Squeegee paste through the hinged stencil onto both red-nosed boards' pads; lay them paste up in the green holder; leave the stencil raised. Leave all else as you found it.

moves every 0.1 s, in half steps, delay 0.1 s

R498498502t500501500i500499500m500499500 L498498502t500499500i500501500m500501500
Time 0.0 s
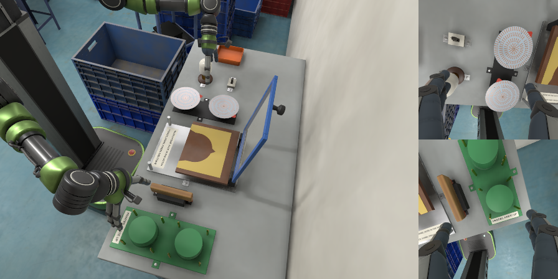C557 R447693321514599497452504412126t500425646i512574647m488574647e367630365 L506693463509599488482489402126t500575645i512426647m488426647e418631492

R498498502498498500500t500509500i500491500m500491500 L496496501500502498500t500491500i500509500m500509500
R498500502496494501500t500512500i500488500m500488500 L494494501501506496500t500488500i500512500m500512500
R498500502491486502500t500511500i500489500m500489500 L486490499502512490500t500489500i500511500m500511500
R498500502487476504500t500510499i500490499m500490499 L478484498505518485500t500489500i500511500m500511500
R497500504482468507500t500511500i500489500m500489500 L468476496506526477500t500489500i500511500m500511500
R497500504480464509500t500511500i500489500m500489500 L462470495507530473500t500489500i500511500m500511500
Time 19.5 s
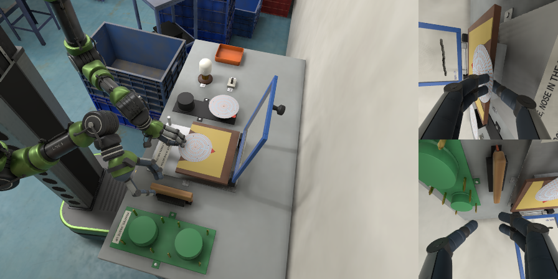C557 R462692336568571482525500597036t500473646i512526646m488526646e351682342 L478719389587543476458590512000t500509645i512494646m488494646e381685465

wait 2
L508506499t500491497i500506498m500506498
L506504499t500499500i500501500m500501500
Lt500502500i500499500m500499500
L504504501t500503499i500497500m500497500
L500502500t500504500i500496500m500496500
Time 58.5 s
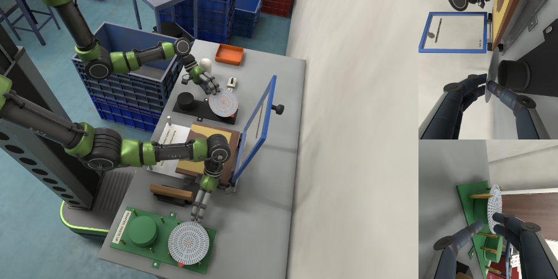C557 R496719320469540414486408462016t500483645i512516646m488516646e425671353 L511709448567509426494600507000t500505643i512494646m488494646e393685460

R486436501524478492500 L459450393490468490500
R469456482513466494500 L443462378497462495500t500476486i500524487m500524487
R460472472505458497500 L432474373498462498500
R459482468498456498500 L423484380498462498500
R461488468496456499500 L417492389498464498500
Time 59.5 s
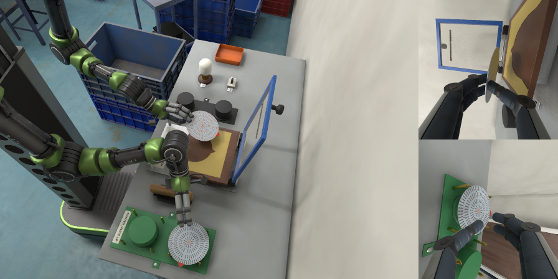C557 R485707312516549415508413451016t500483645i512516646m488516646e396683349 L483702404594502466498600501000t500505643i512494646m488494646e363681475

R473492479492472501500 L400528426502472502500
R482494487494482499500 L417534442502476511500
R491498492496490499500 L446542463503486519500t500477486i500524485m500524486
L473544483503492525500
L491540496505498529500
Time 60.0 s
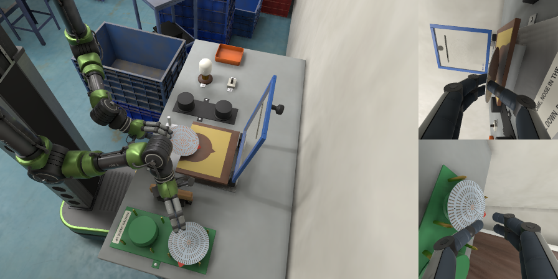C557 R481705308530546417516411457016t500483645i512516646m488516646e384685348 L466710391598508483492600501000t500505643i512494646m488494646e378683480

L498536502505500529500
L500524502503502525500
L500516500504502521500
L500510498503500517500
L500506498503500517500
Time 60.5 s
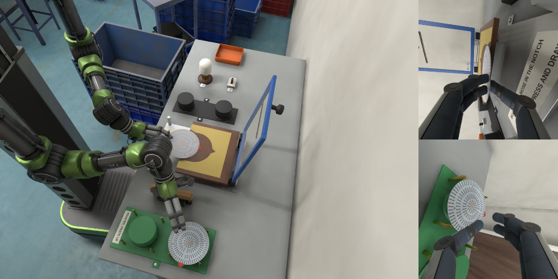C557 R481705308531546416516411457016t500483645i512516646m488516646e383685348 L466716391595526483474597504000t500506644i512494645m488494646e378683477

L500506500503500517500
L500506500503500517500
L500506500503500517500
L500506500503500517500
L502506500503500515500t500474484i500522487m500522487
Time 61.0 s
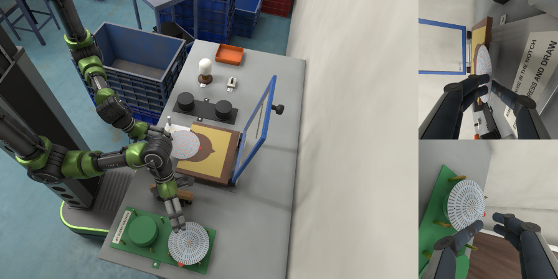C557 R481705308531546416516411457016t500483645i512516646m488516646e383685348 L466718391592537484464593506000t500508644i512495645m488495645e379684474

L506508499503500515500
L515506497
L519504495
hold
hold
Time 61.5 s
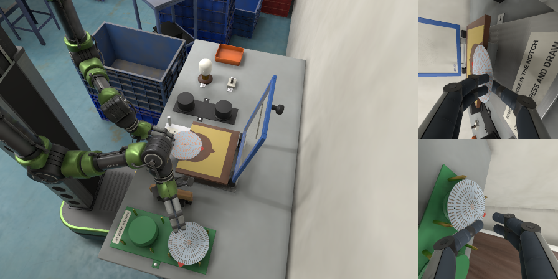C557 R481705308531546416516411457016t500483645i512516646m488516646e383685348 L468719390589543485458590507000t500508645i512494645m488494645e380684470

hold
hold
L508504499t500475485i500521488m500521488
L516504499t500478487i500519490m500519490
L525504497502502502500t500480490i500517492m500517492
L531504496t500482491i500516493m500515493
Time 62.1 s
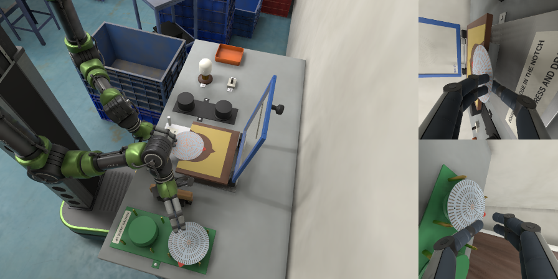C557 R481705308531546416516411457016t500483645i512516646m488516646e383685348 L470719390589543485458590507000t500508645i512494645m488494645e380685469

L534504494t500483491i500515493m500514493
L532504494t500484492i500514494
L528504493m500513494
L523504494500500502500i500513494
L519504495t500485493
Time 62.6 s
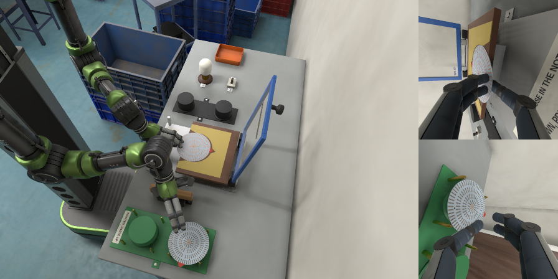C557 R481705308531546416516411457016t500483645i512516646m488516646e383685348 L477719388589543484457590508000t500508645i512494646m488494645e382685465

L513504498
L509504498m500512495
Li500512495
Lm500511495
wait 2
Rt500491500i500509500m500509500 Lt500492497i500506498m500506498
Rt500490500i500511500m500510500 L504504499t500499500i500500501m500500501
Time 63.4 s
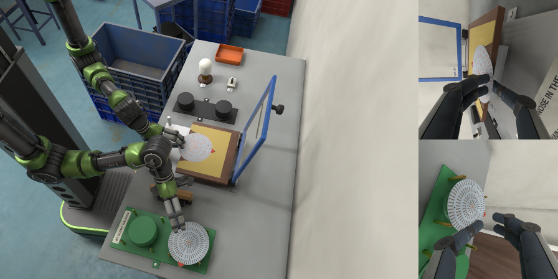C557 R481705309531546416516411457016t500483645i512516646m488516646e383685348 L478719388589543484457590508000t500509645i512494645m488494645e383685463

R500498502500496502500t500491500m500509500 Lt500501500i500498500m500498500
R497498506497492506500 L502504500t500503500i500497500m500497500
R492494511492484511500 L498502502t500504499i500497499m500497499
R487492518489476516500 L493498503t500508500i500492500m500492500
R484488521486470520500 L483496505500500502500t500516500i500482500m500482500
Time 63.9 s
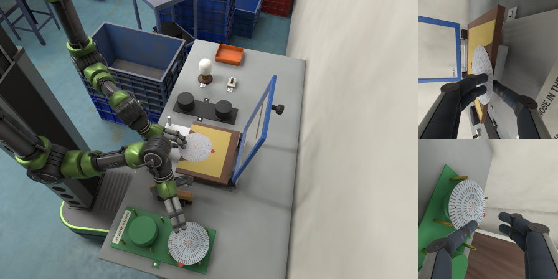C557 R481705309533545417520411459036t500473645i512526646m488526646e383685348 L479719388588544484457590508004t500512645i512490646m488490645e384685463

R481488525483466523500 L470492507501500506500i500482501m500482501
R483488525481464523500 L457482514502500513500i500489501m500489501
R483490525481464525500 L451468521503500517500
R483492525481464523500 L470442531498494520500
R483492525481464523500 L496422532492488521500
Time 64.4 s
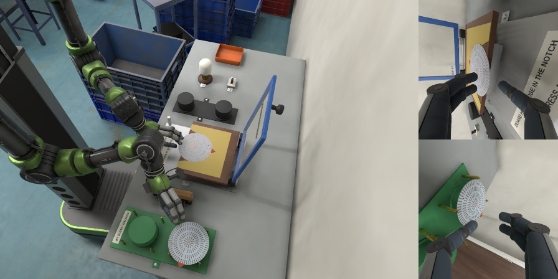C557 R478703314546542422542412477037t500472645i512527646m488526646e377686348 L472717390586549484451587509037t500527645i512473646m488473646e382685466

R483494525481464523500 L527420521484478519500
R485494526481464525500 L546430506477470516500
R483496525483464525500 L556440494473464513500
R483496525483464525500 L561442489471462513500
R483496525483464523500 L564440485471464513500
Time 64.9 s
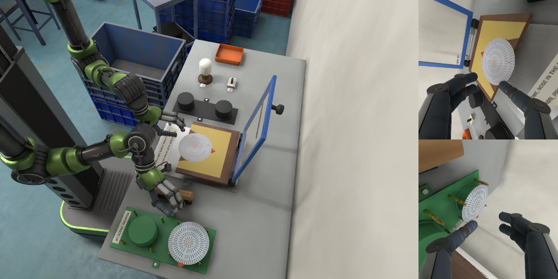C557 R475702320558541430560420502037t500472645i512527646m488526646e371685348 L477702393580559490440580490037t500527645i512473647m488473646e387686459

R483498525481464523500 L566438484471464513500
R483500525481464523500 L570434485471464513500
R483502525481462525500 L572430483471464515500
R483502523481464525500 L575424481470464517500
R483502523481464525500 L575420479470466517500
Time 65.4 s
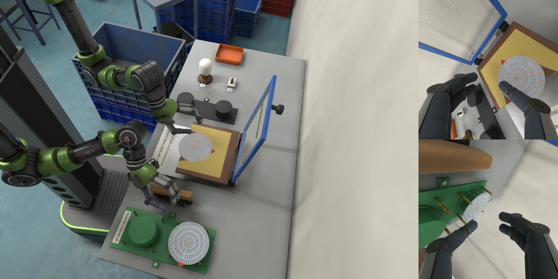C557 R472702325568544441568433529037t500472645i512527646m488526646e364685346 L491690390575566498440568458037t500527645i512473647m488473646e402684446

R485502526481464523500 L575416479470466517500
R485504526483464523500 L577412480472466519500
R483506525483462523500 L578406476472466519500
R485506526481462523500 L578400476472466519500
R483508525481464523500 L578396474470468521500
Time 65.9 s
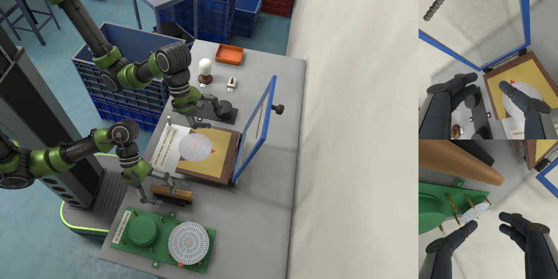C557 R470703330574550455567451556037t500472645i512527646m488526646e359684344 L508672386566575502446548431037t500528645i512473647m488473646e424675434

R485508526481464523500 L578390474470468521500
R485510524481464525500 L578386474470470521500
R485510526481464525500 L574380473472470521500
R485510526483464523500 L570378472471472523500
R485512526483464523500 L568378472471474523500
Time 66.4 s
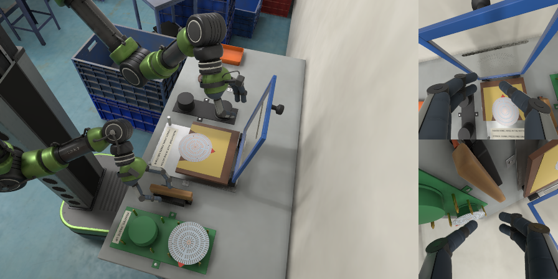C557 R467705336575558467556472578037t500472645i512527646m488526646e354683341 L524650380553585498459524412037t500528645i512473647m488473646e446657426

R485514526483462523500 L569384470475476526500
R485514526481462523500 L573400469480478529500
R485514524481464523500 L577440472490484533500
R488514522484468521500 L576482475498490534500
R490512519489476516500 L562510483503496529500
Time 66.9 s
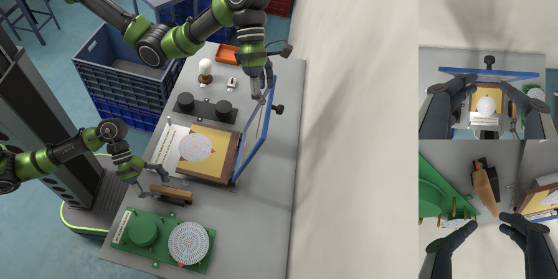C557 R464708341571567479536491593037t500472645i512527646m488526646e351682339 L540628373535593492473502404037t500528645i512473647m488473646e465631422

R494508513492484511500 L544516492504500521500
R495504507 L521512498
R495500505498496502500 L506504499
L498500502500500500500
R498498502 L498498502
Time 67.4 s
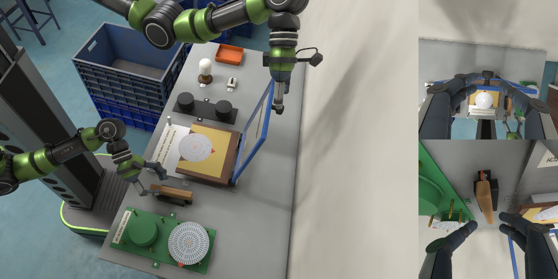C557 R463710344568572483525499597037t500472645i512527646m488526646e350681338 L549630370520598495475500403037t500527645i512473647m488473646e471615422

hold
hold
hold
hold
R499498504 L495500503
hold
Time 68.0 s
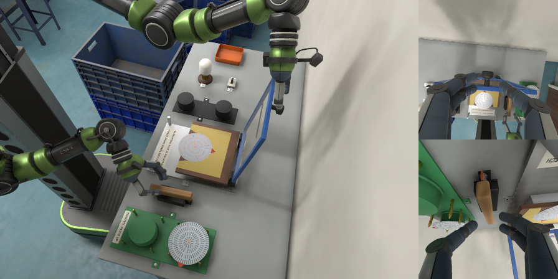C557 R463710344568572483525499597037t500472645i512527646m488526646e350681338 L549630370521598495475500403037t500527645i512473647m488473646e471615422

hold
L497498504
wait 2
R502504500500498500500 L500508502
R506512499 L502520502
R515526495500496500500 L506540501
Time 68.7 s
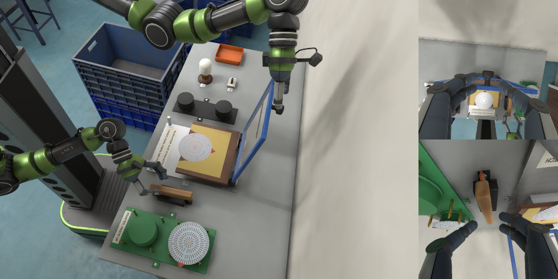C557 R463710344568572483525499597037t500472645i512527646m488526646e350681338 L549630371521598495475500403037t500527645i512473647m488473646e471616422

R524536492500494500500 L508552499
R530544489500492500500 L508552499
R532544492 L506540499
R526536493 L502522500
R519524497
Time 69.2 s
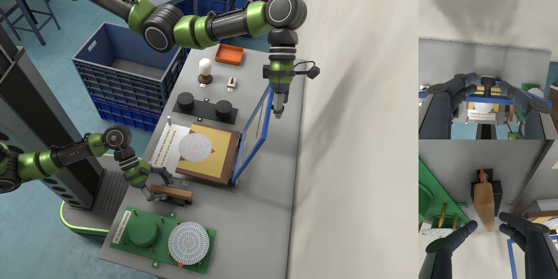C557 R468718342568572486521499598037t500472645i512527646m488526646e352682340 L551640370521598495475500403037t500527645i512473647m488473646e470619422

R510512500
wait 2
L498498502
hold
Lm500501500
Rt500505500i500496500m500495500 Lt500495500i500505500m500505500
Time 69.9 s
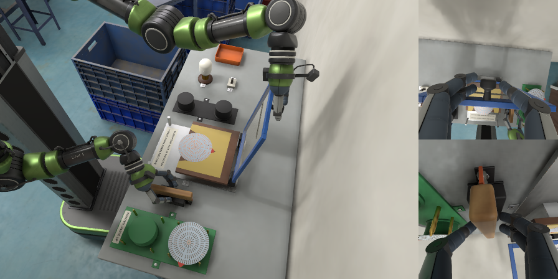C557 R471721342568572486520499598037t500472645i512527646m488526646e354683342 L551641370521598495475500403037t500527645i512473647m488473646e470619422

hold
Rt500505500i500496500 Lt500495500i500505500m500505500
Rt500505500i500496500m500495500 Lt500495500i500505500m500505500
Rt500505500i500496500m500496500 Lt500495500i500505500m500505500
Rt500505500i500496500m500496500 Lt500498500i500505500m500505500
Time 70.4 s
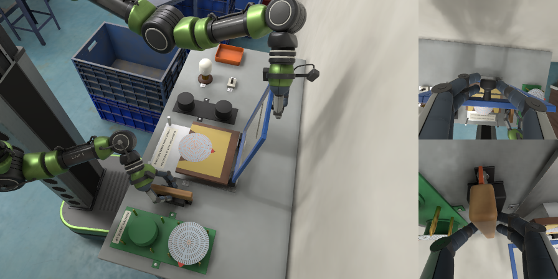C557 R471721342568572486520499598025t500479645i512522646m488520646e354683342 L551641370521598495475500403025t500521646i512479647m488479646e470619422

Rt500505500i500496500m500495500 Lt500501500i500505500m500505500
Rt500500501i500496500m500500501 Li500500499m500505500
Rt500499500i500496500 Lm500505500
Rt500512495i500492498m500491497 Li500499500m500505500
Rt500525488i500484493m500481492 Lt500495499i500503500m500502499
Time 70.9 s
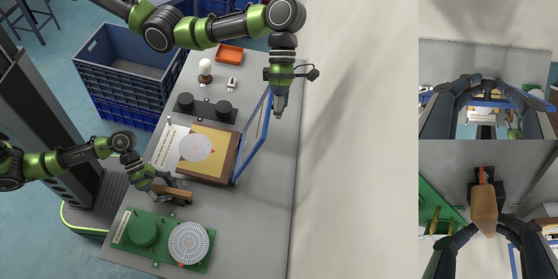C557 R471721342568572486520499598020t500481646i512518647m488519647e354683342 L551641370521598495475500403022t500522646i512481646m488485647e470619422

Rt500533481i500478489m500475488 Lt500489496i500508498m500506497
R498498500t500530483i500477489 Lt500484494i500512496m500510495
Ri500476489m500475488 Lt500488496i500509497m500509497
Rt500528485m500474488 Li500509497
R498498502
R498492502 L491496504
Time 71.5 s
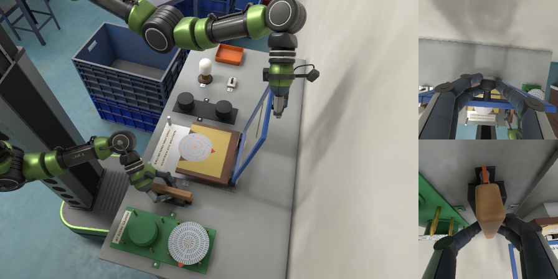C557 R471721342568572486520499598015t500485644i512518646m488517647e353683342 L551641370521598495475500403018t500520645i512483646m488486646e470619422

R498480502 L479494506498500498500
R498460502 L457490512497500493500
R498438502500498500500 L427486521496500487500
R502430500500492500500 L399486530495500483500t500488496i500510497m500509496
R506438499500484500500 L375488536496500479500t500486495i500511496m500510496
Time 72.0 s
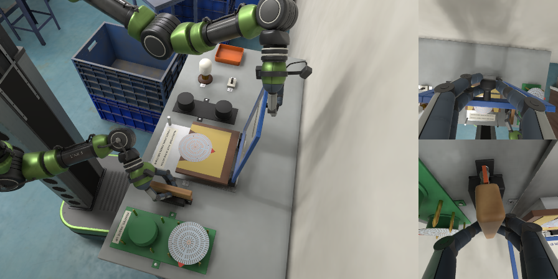C557 R471716341568572487520499598015t500485644i512517646m488517647e353683342 L546640371524597494475500403018t500520645i512483646m488486646e467628423

R511452496500478500500 L365496538494500479500t500485494i500513496m500511495
R513464494498474500500 L362506540494500479500t500484494m500512495
R513468494498472498500 L363518538494500479500
R515472495498470498500 L365528538496500479500
R515472495500472498500 L367538538496500479500
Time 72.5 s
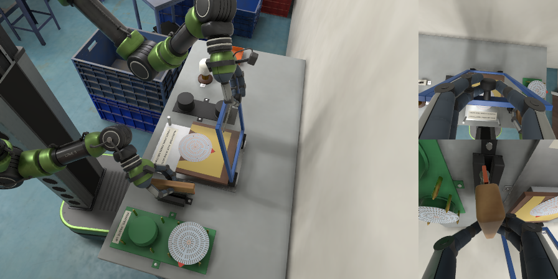C557 R473706341569572497505499600015t500485644i512517646m488517647e352683344 L519640378540591489475500403018t500519645i512483646m488487646e450654427

R515472495500472500500 L369546537496502479500
R515472495500472500500 L375556536494502479500
R515472495500472500500 L380564535494500479500
R513474494500472500500 L384574533494500479500
R513472494500472498500 L388582532494500479500
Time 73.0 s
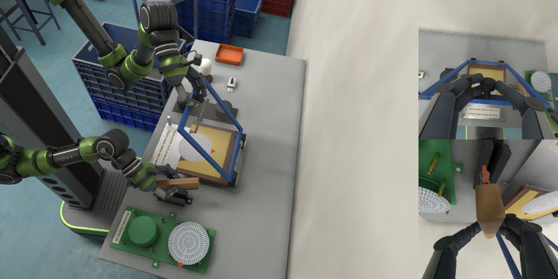C557 R477701340568572512484499599015t500485644i512517646m488517647e353683347 L493650385555582485474500403017t500519645i512483646m488487646e425675436

R515472495500472498500 L397590530494500479500
R515472495498470498500 L403596529494500479500
R515472495498470498500 L410604526494500477500
R515472495498472500500 L418610523494500477500t500490497i500508498m500508497
R515472497500472500500 L427618521494500477500t500488496i500509497m500510496
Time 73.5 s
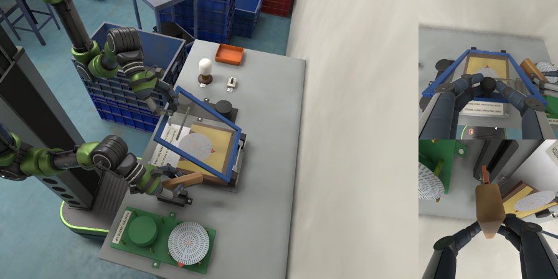C557 R480696339565572526463499593015t500485644i512517646m488517647e357684351 L472669391568572482475500403017t500519645i512483646m488487646e387686458

R514474499500472500500t500527486i500475488 L433624520494500479500t500486495i500511496m500511495
R509482508502472500500 L444624518494500479500t500484494i500512496m500512495
R502490525502472502500 L454620516496500479500
R494498542504472503500 L465606512495500481500
R488504555503472505500 L474588509497502485500
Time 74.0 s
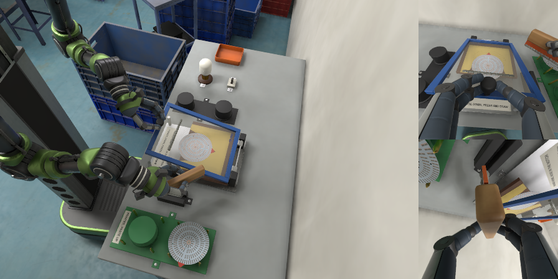C557 R483691340558572539445498584015t500485644i512517646m488517647e364685351 L459694394579558480475500403017t500520645i512484646m488487646e363678485

R484508562503472505500 L482568507498502489500
R482510566503472505500 L489552506497500493500
R482510566505472505500 L491540504499500496500
R482510566505470505500 L493530505498500498500
R484510566505470505500 L493522503500500498500
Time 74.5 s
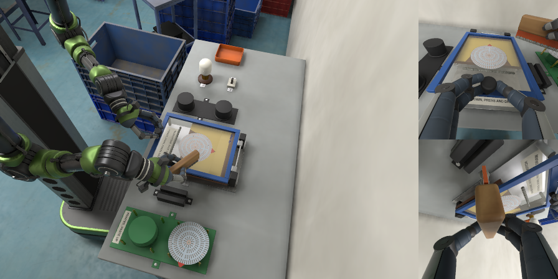C557 R480693352546573551429494571015t500485644i512517646m488517647e364685351 L456708395583550478474500403017t500520645i512484646m488487646e360675492

R484510566503472505500
R484510566503472505500
R484512566503472505500
R484512566505472505500
R482510566505472505500
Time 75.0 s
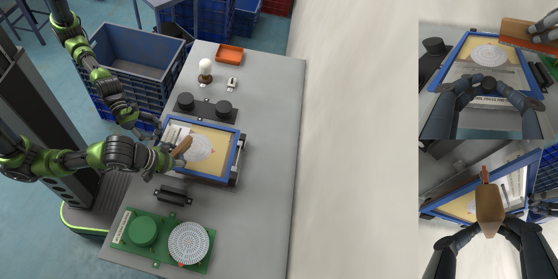C557 R477696366531573561417490554015t500485644i512517646m488517647e365685349 L456710395584549478474500403017t500520645i512484646m488487646e361675493

R482510566505472505500
R484510566505472505500
R484510566503472505500
R484510566503472505500
R485518560503474505500
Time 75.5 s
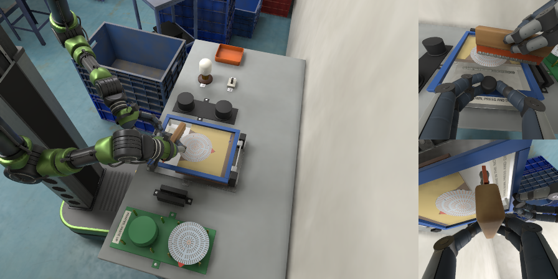C557 R473698380515571568408485536015t500485644i512517646m488517647e367685348 L456710395584549478474500403017t500520645i512484646m488487646e361675493

R487530550504478503500
R491538535504484503500
R494538519
R496530509
hold
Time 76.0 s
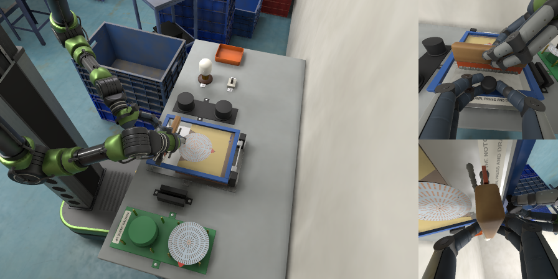C557 R471705390503570571404482521015t500485644i512517646m488517647e369685348 L456710395584549478474500403017t500520645i512484646m488488646e361675493

hold
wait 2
R498500500
R498504500
R498506500t500526487i500474487m500474487
R498506502
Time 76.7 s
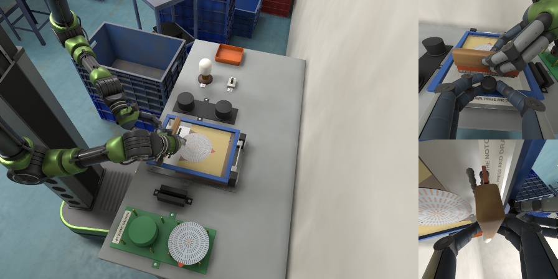C557 R471707390502570571404482521015t500485644i512517646m488517647e369685348 L456710395584549478474500403017t500520645i512484646m488488646e361675493

R500506500
R506506499
R519506495
R534506490
R547506486
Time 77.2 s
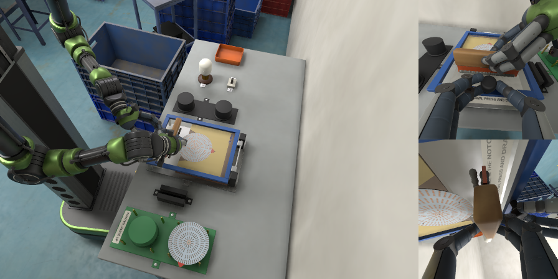C557 R472708390502570572404482521015t500485644i512517646m488517646e370685348 L456710395584549478474500403017t500520645i512484646m488488646e361675493

R554504486
R557506486
R557506486
R558506484
R556506484
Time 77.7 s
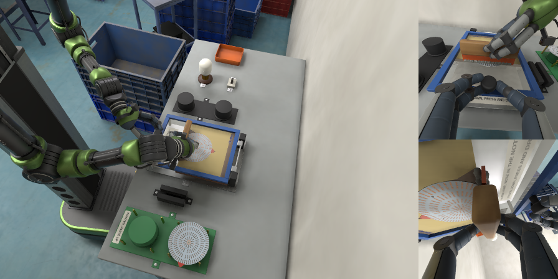C557 R483708387502570572404481521015t500484644i512517645m488517646e381685349 L456710395584549478474500403017t500520645i512484646m488488646e361675493

R556506484
R556506484
R558506484
R558506484
R558504484
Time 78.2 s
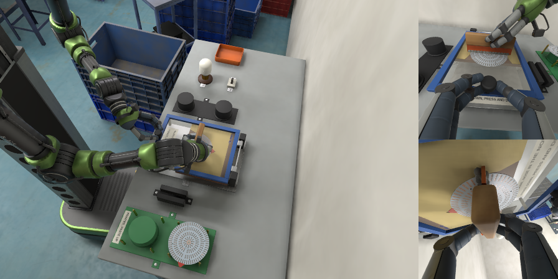C557 R495708384502570572404481521015t500484644i512517645m488516646e393684348 L456710395584549478474500403017t500520645i512484646m488488646e361675493

R556506484
R556506484
R556506486
R549504487t500527486m500476489
R536506490
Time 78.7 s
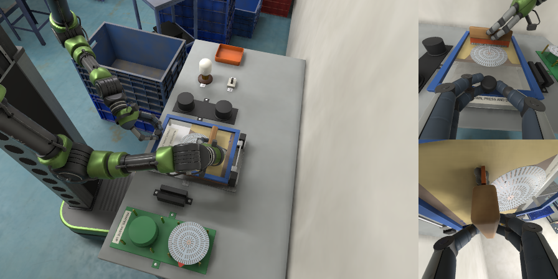C557 R507708381502570572404481521015t500484644i512517645m488516646e404681347 L456710395584549478474500403017t500520645i512484646m488488646e361675493

R521506494
R511506496
hold
R500506500
hold
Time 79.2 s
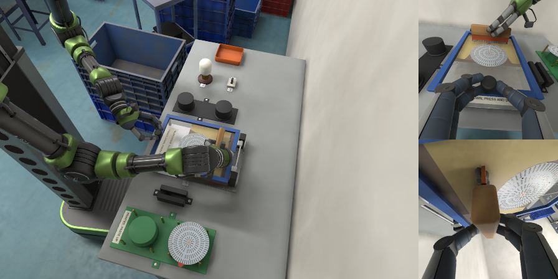C557 R512708379502570572404481521015t500484644i512517645m488516646e409679347 L456710395584549478474500403017t500520645i512484646m488488646e361675493

hold
R498494502
R496480499
R485460491498506500500
R469446478498516498500
R446450461496528497500
